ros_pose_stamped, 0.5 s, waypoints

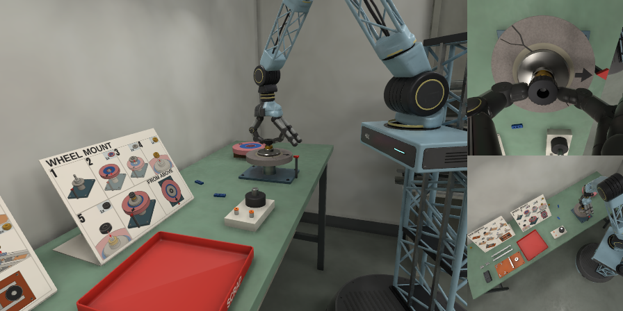R 501 -255 151, -1 0 -100, -89 46 1, 37, tips 0 -34 161, 30 121 161, 0 26 158, -30 120 161. Camera 636 944 439, 2 -96 -27, -100 0 -6
pose: {position: {x: 0.5012, y: -0.2547, z: 0.1509}, orientation: {x: 0.518, y: -0.855, z: -0.003, w: 0.002}}
gripper: {position: 0.0371}
thumb: {thumb_x: 0.0000, thumb_y: -0.0344, thumb_z: 0.1612}
index: {index_x: 0.0303, index_y: 0.1207, index_z: 0.1606}
middle: {middle_x: 0.0000, middle_y: 0.0260, middle_z: 0.1585}
ring: {ring_x: -0.0303, ring_y: 0.1198, ring_z: 0.1613}

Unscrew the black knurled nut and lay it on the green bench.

pose: {position: {x: 0.5010, y: -0.2564, z: 0.1513}, orientation: {x: 0.862, y: -0.507, z: -0.004, w: -0.001}}
gripper: {position: 0.0207}
thumb: {thumb_x: 0.0000, thumb_y: -0.0140, thumb_z: 0.1490}
index: {index_x: 0.0303, index_y: 0.1054, index_z: 0.1712}
middle: {middle_x: 0.0000, middle_y: 0.0009, middle_z: 0.1463}
ring: {ring_x: -0.0303, ring_y: 0.1053, ring_z: 0.1712}
